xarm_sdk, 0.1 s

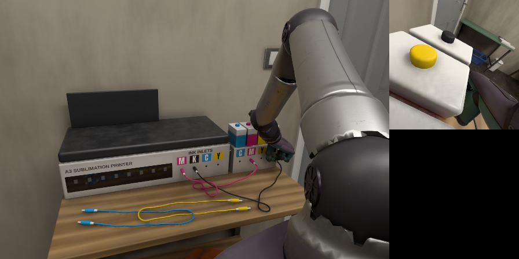R 564 -418 840, 21 -4 -98, -20 -98 0, 0, tips 18 35 106, 19 55 109, 7 45 63, -10 42 56, -22 42 51. Base. Camera -62 277 1296, 82 -45 -35, -48 -88 2
arm.set_servo_cartesian([564.0, -418.4, 840.0, 180.0, -12.3, -11.4])
arm.set_gripper_position(0)
arm.move_thumb(17.7, 35.5, 106.2)
arm.move_index(18.8, 55.4, 108.5)
arm.move_middle(6.7, 44.9, 63.1)
arm.move_ring(-10.5, 42.0, 56.2)
arm.move_little(-22.0, 41.7, 50.8)
base.move(0.0, 0.0, 0.0)

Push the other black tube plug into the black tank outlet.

arm.set_servo_cartesian([570.6, -418.7, 841.2, 180.0, -12.3, -11.4])
arm.move_thumb(20.2, 53.2, 95.8)
arm.move_index(22.3, 38.6, 97.5)
arm.move_middle(6.7, 45.0, 63.0)
arm.move_ring(-10.7, 42.2, 56.1)
arm.move_little(-21.2, 40.9, 51.3)
